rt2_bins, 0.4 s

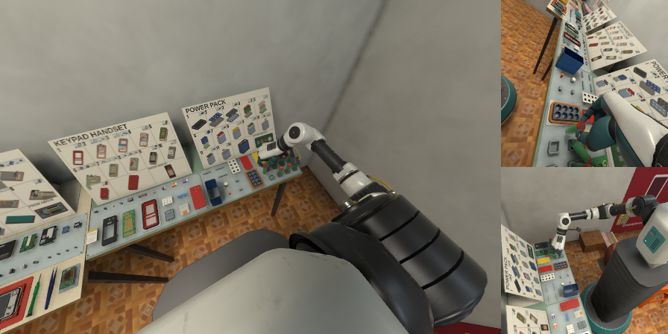R 409 -310 896, 6 -2 -100, 53 85 1, 5, tips 15 33 124, 16 62 125, 7 44 64, -10 41 57, -22 41 52. Base. Head -29 54. Camera 57 -40 1506, 50 -28 -82, -48 -88 0

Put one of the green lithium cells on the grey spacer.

0 143 152 126 122 106 162 255 128 128 128 128 128 128 128 128 127 128 129 127 128 128 128 128 128 128 128 128
